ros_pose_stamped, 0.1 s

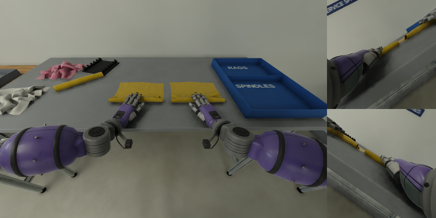R 541 -154 822, 52 17 -84, 83 14 54, 29, tips 55 104 74, 27 144 96, 4 154 102, -17 145 98. L 541 128 822, 51 -18 -84, -83 14 -54, 30, tips 56 -104 75, 27 -144 96, 4 -153 102, -17 -144 98. Base. Head 0 46. Camera 186 0 1239, 70 0 -72, 0 -100 0
right_pose: {position: {x: 0.5407, y: -0.1544, z: 0.8216}, orientation: {x: 0.610, y: 0.740, z: 0.241, w: 0.150}}
right_gripper: {position: 0.0295}
right_thumb: {thumb_x: 0.0553, thumb_y: 0.1042, thumb_z: 0.0741}
right_index: {index_x: 0.0268, index_y: 0.1435, index_z: 0.0964}
right_middle: {middle_x: 0.0042, middle_y: 0.1538, middle_z: 0.1017}
right_ring: {ring_x: -0.0169, ring_y: 0.1448, ring_z: 0.0977}
left_pose: {position: {x: 0.5410, y: 0.1275, z: 0.8225}, orientation: {x: -0.607, y: 0.742, z: -0.242, w: 0.148}}
left_gripper: {position: 0.0300}
left_thumb: {thumb_x: 0.0556, thumb_y: -0.1035, thumb_z: 0.0746}
left_index: {index_x: 0.0268, index_y: -0.1438, index_z: 0.0964}
left_middle: {middle_x: 0.0042, middle_y: -0.1533, middle_z: 0.1020}
left_ring: {ring_x: -0.0171, ring_y: -0.1439, ring_z: 0.0984}
base: {forward: 0.0000, left: 0.0000, turn_left: 0.000}
head: {pan: 0.000, tilt: 0.800}

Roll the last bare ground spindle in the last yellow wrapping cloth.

right_pose: {position: {x: 0.5565, y: -0.1533, z: 0.8195}, orientation: {x: 0.611, y: 0.741, z: 0.238, w: 0.144}}
right_gripper: {position: 0.0300}
right_thumb: {thumb_x: 0.0553, thumb_y: 0.1042, thumb_z: 0.0740}
right_index: {index_x: 0.0268, index_y: 0.1436, index_z: 0.0963}
right_middle: {middle_x: 0.0041, middle_y: 0.1537, middle_z: 0.1018}
right_ring: {ring_x: -0.0171, ring_y: 0.1391, ring_z: 0.1037}
left_pose: {position: {x: 0.5567, y: 0.1265, z: 0.8193}, orientation: {x: -0.609, y: 0.743, z: -0.239, w: 0.141}}
left_gripper: {position: 0.0303}
left_thumb: {thumb_x: 0.0555, thumb_y: -0.1041, thumb_z: 0.0753}
left_index: {index_x: 0.0267, index_y: -0.1437, index_z: 0.0965}
left_middle: {middle_x: 0.0044, middle_y: -0.1537, middle_z: 0.1017}
left_ring: {ring_x: -0.0169, ring_y: -0.1381, ring_z: 0.1049}
base: {forward: 0.0002, left: 0.0002, turn_left: 0.000}
head: {pan: 0.000, tilt: 0.798}
